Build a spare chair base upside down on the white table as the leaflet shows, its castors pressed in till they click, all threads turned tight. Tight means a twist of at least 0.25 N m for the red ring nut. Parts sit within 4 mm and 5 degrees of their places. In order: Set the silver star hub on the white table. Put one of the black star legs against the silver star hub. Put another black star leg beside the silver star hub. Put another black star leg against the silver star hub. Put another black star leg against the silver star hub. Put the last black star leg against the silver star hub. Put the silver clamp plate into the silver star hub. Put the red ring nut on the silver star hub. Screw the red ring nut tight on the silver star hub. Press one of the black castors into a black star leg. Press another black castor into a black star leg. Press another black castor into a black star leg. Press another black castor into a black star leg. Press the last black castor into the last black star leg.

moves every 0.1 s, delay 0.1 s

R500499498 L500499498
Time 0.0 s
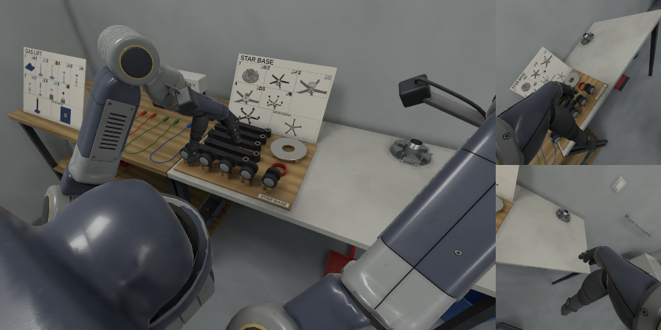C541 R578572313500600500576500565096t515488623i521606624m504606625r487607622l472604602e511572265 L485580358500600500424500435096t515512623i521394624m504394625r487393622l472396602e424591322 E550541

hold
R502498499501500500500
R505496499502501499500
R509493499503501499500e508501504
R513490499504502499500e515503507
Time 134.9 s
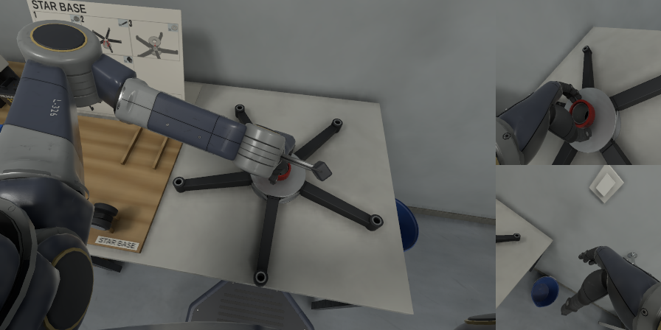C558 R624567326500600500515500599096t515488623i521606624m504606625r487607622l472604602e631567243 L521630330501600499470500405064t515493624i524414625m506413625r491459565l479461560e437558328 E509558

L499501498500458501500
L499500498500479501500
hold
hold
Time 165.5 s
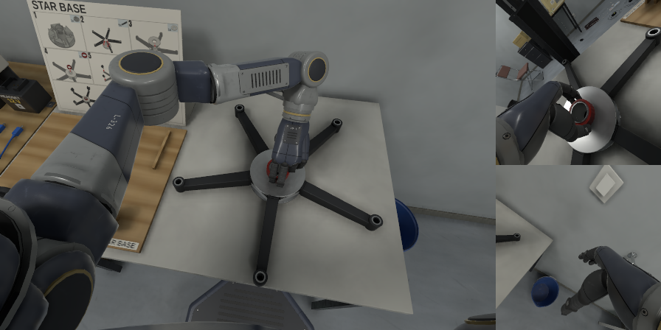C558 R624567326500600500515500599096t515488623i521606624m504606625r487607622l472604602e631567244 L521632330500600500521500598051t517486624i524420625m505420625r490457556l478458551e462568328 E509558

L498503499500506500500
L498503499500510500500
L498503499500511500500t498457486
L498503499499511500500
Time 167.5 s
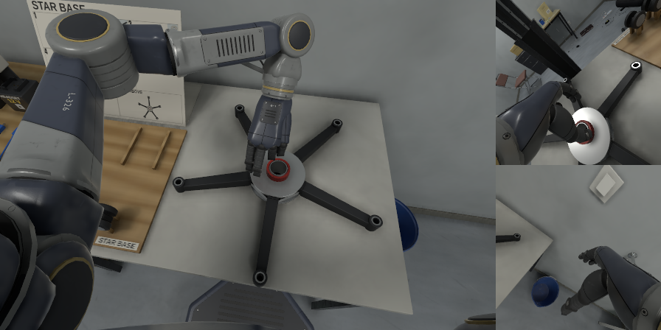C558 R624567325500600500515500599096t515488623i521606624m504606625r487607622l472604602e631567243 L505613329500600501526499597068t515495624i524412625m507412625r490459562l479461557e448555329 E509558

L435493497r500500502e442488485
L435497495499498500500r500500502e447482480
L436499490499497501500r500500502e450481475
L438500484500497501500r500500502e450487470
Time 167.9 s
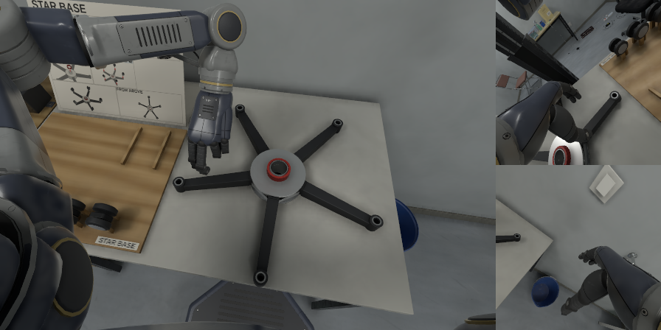C558 R624567325500600500515500599096t515488623i521606624m504606625r487607622l472604602e631567243 L477610327500600500522500598067t515494624i524412625m506413625r490460564l478460559e423546322 E509558

L440500478500498500500e448500465
L442500473500498500500e450509461
L444501468499498501500l501501501e453513456
L447502466499498500500e459506451
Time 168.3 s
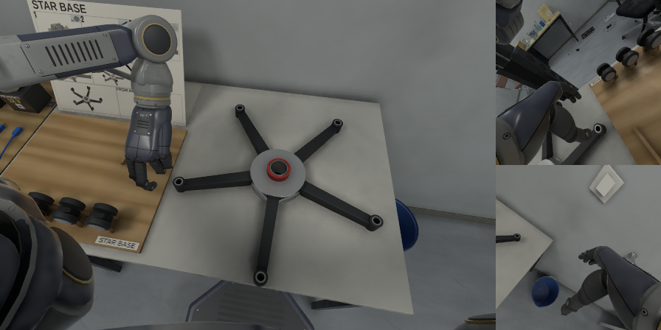C558 R624566325500600500515500599096t515488623i521606624m504606625r487607622l472604602e631567243 L452610316500600500518500598067t515494624i524412625m506413625r490460566l478460559e400544306 E509558

L452503467500498500500e469492450
L457504469500498501500e477490453
L464506475e484492460
L469507481e490492468
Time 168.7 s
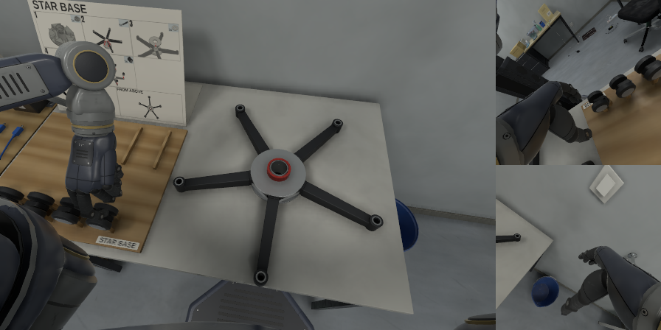C558 R624567326500600500515500599096t515488623i521606624m504606625r487607622l472604602e631567243 L432612302500600500515500599067t515494624i524412625m506413625r490460566l479461560e385543283 E509558

L477510487e494496479
L485512492e498495489
L493508496e500496497
hold
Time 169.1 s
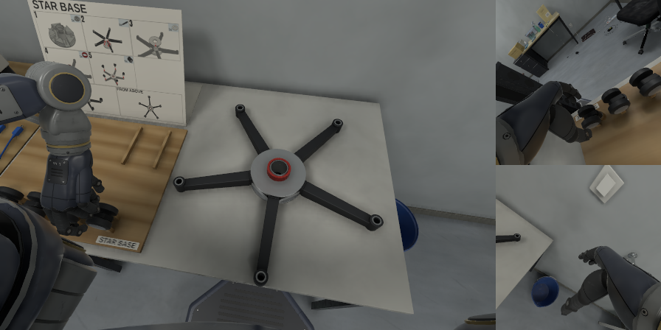C558 R624566326500600500515500599096t515488623i521606624m504606625r487607622l472604602e632567244 L423616297500600500515500599067t515494624i524412625m506413625r490460566l479461560e383540272 E509558

hold
hold
L499505499
L499510499
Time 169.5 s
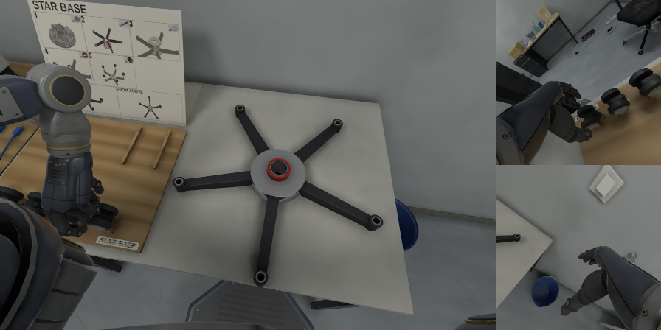C558 R624567326500600500515500599096t515488623i521606624m504606625r487607622l472604602e631567243 L423617297500600500516500599067t515494624i524412625m506413625r490460566l479461560e382540272 E509558

L500514499500499500500
L500515499
L500514499
L499513499e500505504
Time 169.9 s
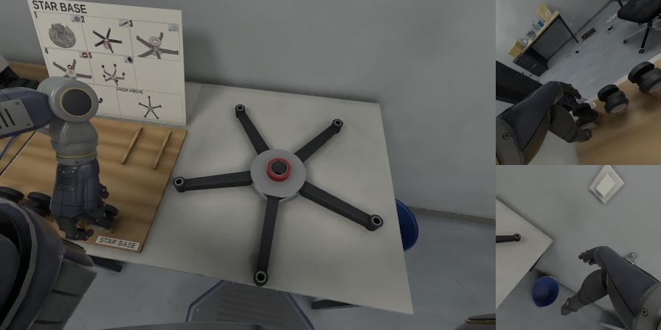C558 R624567326500600500515500599096t515488623i521606624m504606625r487607622l472604602e631567243 L423623297500600500515500599067t515494624i524412625m506413625r490460566l479461560e382544273 E509558

L500511499
L500507499
L499503499
L499501499
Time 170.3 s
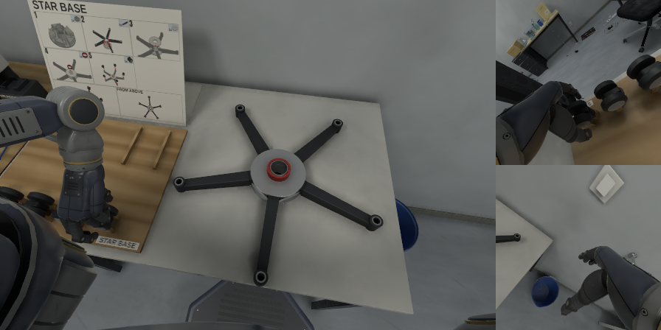C558 R624567326500600500515500599096t515488623i521606624m504606625r487607622l472604602e631567243 L422627297500600500515500599067t515494624i524412625m506413625r490460566l479461560e382547275 E509558

L500500499
hold
Lt500496500i500504500m500504500
Lt500488500i500512500m500512500
Li500512500m500512500
Lt500489500i500512500m500512500
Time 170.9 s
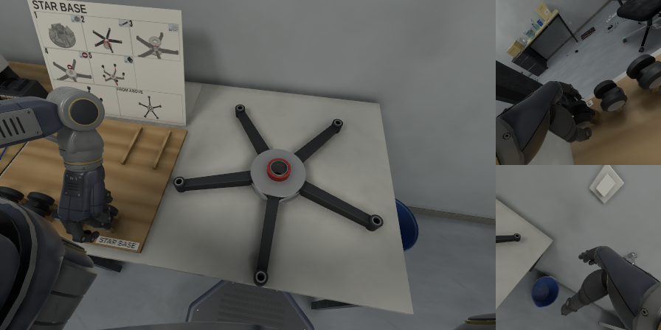C558 R624567326500600500515500599096t515488623i521606624m504606625r487607622l472604602e631567243 L423627297500600500515500599059t515490625i524417625m506417626r490460566l479461560e382547275 E509558

Lt500490500i500512500m500513500
Lt500495499i499503499m500503499l500500499
Lt502478495i498509498m499509496r500500498l500500498
Lt503462488i498515496m499515493r500500497l500500497
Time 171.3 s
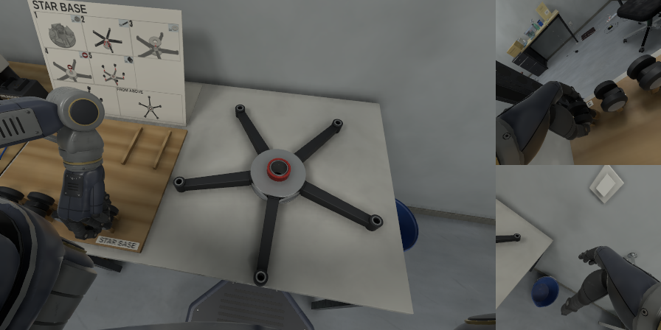C558 R624567326500600500515500599096t515488623i521606624m504606625r487607622l472604602e631567244 L423627297500600500515500599044t515485625i524426626m507426627r490460566l479461560e382547275 E509558

Lt504458486i498519495m499519493l501500497
Lt504458485i498523494m499522492r500500497
Lr500500497l501499497
hold
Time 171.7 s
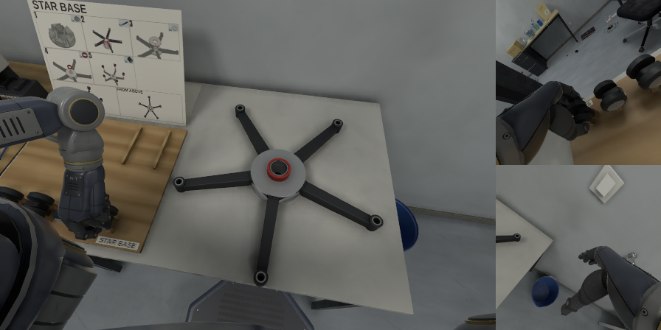C558 R624567326500600500515500599096t515488623i521606624m504606625r487607622l472604602e631567243 L423627297500600500515500599041t516482624i523426625m506426625r490460563l479461557e382547275 E509558

Lt503458484r500500497l500500498
R500499499 Lr500500497l500500498
R500495499e500496502 L500495499e500495501
R499487499e500488502 L500487499e500487501
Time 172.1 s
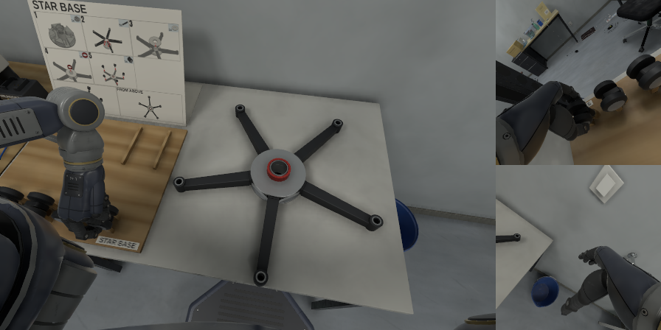C558 R625567326500600500515500599096t515488623i521606624m504606625r487607622l472604602e631567243 L423627297500600500515500599041t515482624i523426625m505426625r491460559l479461553e382547275 E509558

R499479499e500480501 L500479499r499499498l500499499e500480500
R500475498e500476502 L500475499e500477499
R500475498e500478502 L499475499e500478499
R500477499e500478501 L499477500r500499499l500499499e500479500
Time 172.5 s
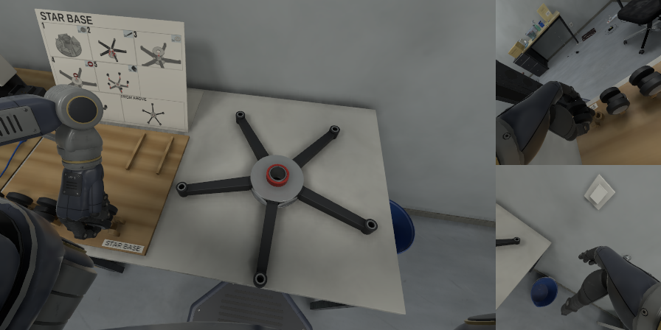C558 R624565326500600500515500599096t515488623i521606624m504606625r487607622l472604602e632568244 L423626297500600500515500599041t515482624i523426625m505426625r490459557l479460552e382547275 E509558

R500480499e500480500 L500480500e500480501
R500485499e500484499 L500485499e500483502
R500492499e500491499 Lt503458485r500498499e500490502
L500498499
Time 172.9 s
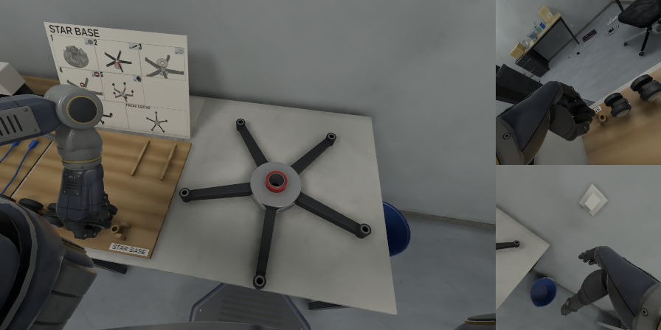C558 R625566326500600500515500599096t515488623i521606624m504606625r487607622l472604602e631567244 L423627297500600500515500599041t515482624i523426625m505426625r490458556l478459551e382547275 E509558

hold
hold
hold
L504499507
L510499517500498500500
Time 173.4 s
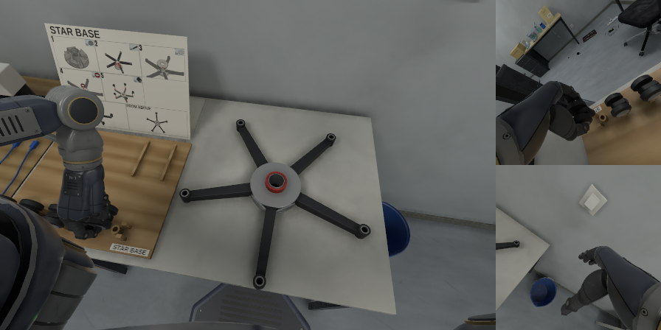C558 R625566326500600500515500599096t515488623i521606624m504606625r487607622l472604602e631567244 L423627297500600500515500599041t515482624i523426625m505426625r490457556l478459551e382546275 E509558

L514500526500495500500
L516500532500491499500e510507527
L517500540501484500500e512507528
L518499545501477500500t502458485e513510527
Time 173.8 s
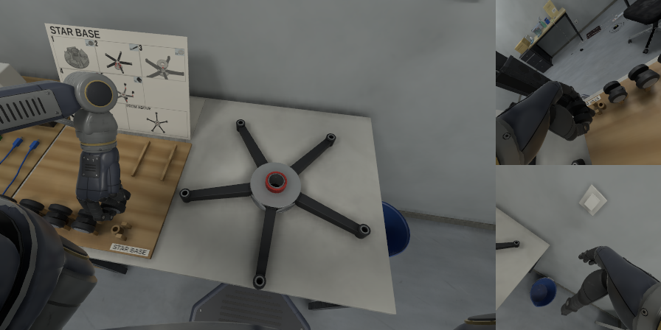C558 R625566326500600500515500599096t515488623i521606624m504606625r487607622l472604602e631567244 L428627308500600499507501600041t515482624i523426625m505426625r490457556l478459551e385549285 E509558

L519499546501473500500e514512526
L519499546501470500500e513511522
L520500544501469499500e513511520
L521500543501469500500e513510518
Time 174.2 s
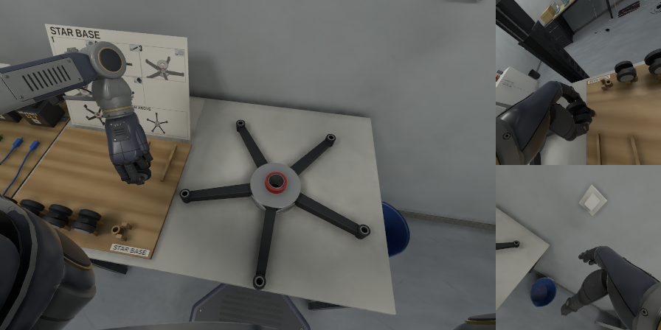C558 R625566326500600500515500599096t515488623i521606624m504606625r487607622l472604602e631567243 L436627329500600500467500595041t514482624i523426625m505426625r490457556l478459551e391554296 E509558

L523499542501469500500e514509518
L525499540501469500500e513509516
L527499538501468500500e512507514
L530499536501468500500e512504513
